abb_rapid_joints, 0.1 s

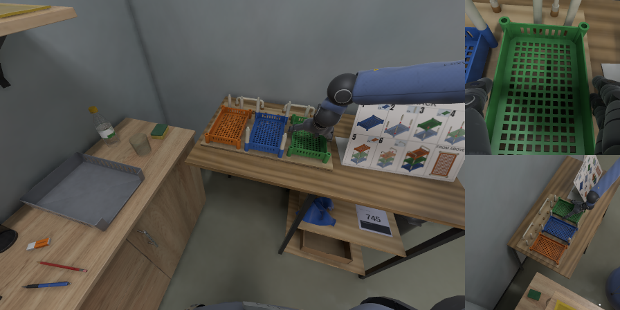R joints 110 55 -124 119 -62 -37 -103, 799 -400 62, 59 -20 -78, -32 -95 0, 152, tips 0 -89 177, 15 87 179, -15 87 179. Torso joints 653. Base. Camera 136 -11 629, 69 -3 -72, -5 -100 0
MoveAbsJ [109.8,55.5,-123.9,119.2,-61.5,-36.5,-103.4], vmax, fine, tool0;
g_MoveTo 152.3;
Set_thumb [0.0,-88.6,176.9];
Set_index [15.2,86.7,178.8];
Set_middle [-15.2,86.9,178.8];
Set_torso [652.8];
Set_base [0.0,0.0,0.0];

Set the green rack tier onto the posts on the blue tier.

MoveAbsJ [108.9,55.7,-124.0,119.1,-60.5,-37.3,-104.0], vmax, fine, tool0;
g_MoveTo 150.2;
Set_thumb [0.0,-88.6,175.9];
Set_index [15.2,83.7,177.8];
Set_middle [-15.2,83.9,177.8];
